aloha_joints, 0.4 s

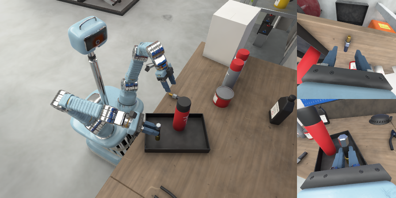R joints 10 -13 17 93 11 35 150, 524 -226 1023, 89 32 -34, 34 -94 1, 17. L joints -38 17 13 54 -38 102 35, 455 66 1006, 45 0 -89, 0 100 0, 56. Torso joints 236. Camera 713 -613 1781, -32 54 -78, 87 50 -1
[-0.667, 0.305, 0.229, 0.951, -0.660, 1.776, 0.619, 0.59, 0.182, -0.223, 0.300, 1.621, 0.196, 0.608, 2.627, 0.18, 0.236]

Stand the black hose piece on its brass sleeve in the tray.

[-0.668, 0.305, 0.228, 0.951, -0.660, 1.775, 0.623, 0.59, 0.169, -0.238, 0.272, 1.689, 0.235, 0.561, 2.589, 0.01, 0.236]
